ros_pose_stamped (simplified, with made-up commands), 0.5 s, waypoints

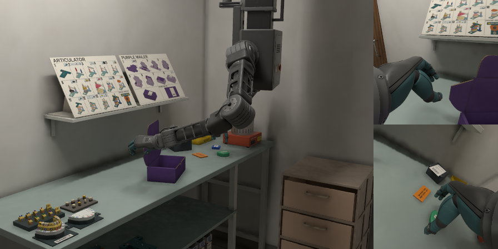R 252 -292 117, 2 5 -100, 87 -49 -1, 86, tips 15 -4 124, 24 97 125, 6 97 125, -10 40 66. L 478 313 181, 47 -55 -69, -88 -33 -33, 39, tips 12 -19 124, 21 -72 125, 4 -73 125, -13 -73 122. Base. Camera -300 1972 671, 31 -93 -20, -95 -32 0
right_pose: {position: {x: 0.2517, y: -0.2918, z: 0.1166}, orientation: {x: -0.863, y: -0.505, z: -0.020, w: 0.015}}
right_gripper: {position: 0.0858}
right_thumb: {thumb_x: 0.0150, thumb_y: -0.0038, thumb_z: 0.1243}
right_index: {index_x: 0.0241, index_y: 0.0970, index_z: 0.1255}
right_middle: {middle_x: 0.0064, middle_y: 0.0971, middle_z: 0.1255}
right_ring: {ring_x: -0.0102, ring_y: 0.0403, ring_z: 0.0655}
left_pose: {position: {x: 0.4777, y: 0.3126, z: 0.1814}, orientation: {x: 0.720, y: -0.573, z: 0.385, w: 0.075}}
left_gripper: {position: 0.0386}
left_thumb: {thumb_x: 0.0119, thumb_y: -0.0190, thumb_z: 0.1241}
left_index: {index_x: 0.0211, index_y: -0.0722, index_z: 0.1253}
left_middle: {middle_x: 0.0045, middle_y: -0.0729, middle_z: 0.1255}
left_ring: {ring_x: -0.0125, ring_y: -0.0729, ring_z: 0.1219}
base: {forward: 0.0000, left: 0.0000, turn_left: 0.000}

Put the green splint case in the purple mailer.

right_pose: {position: {x: 0.2514, y: -0.3054, z: 0.1176}, orientation: {x: -0.865, y: -0.501, z: -0.017, w: 0.003}}
right_gripper: {position: 0.0859}
right_thumb: {thumb_x: 0.0150, thumb_y: -0.0039, thumb_z: 0.1243}
right_index: {index_x: 0.0240, index_y: 0.0975, index_z: 0.1254}
right_middle: {middle_x: 0.0072, middle_y: 0.0968, middle_z: 0.1258}
right_ring: {ring_x: -0.0103, ring_y: 0.0403, ring_z: 0.0656}
left_pose: {position: {x: 0.4778, y: 0.3126, z: 0.1815}, orientation: {x: 0.720, y: -0.573, z: 0.385, w: 0.075}}
left_gripper: {position: 0.0385}
left_thumb: {thumb_x: 0.0117, thumb_y: -0.0184, thumb_z: 0.1240}
left_index: {index_x: 0.0215, index_y: -0.0728, index_z: 0.1255}
left_ring: {ring_x: -0.0119, ring_y: -0.0734, ring_z: 0.1219}
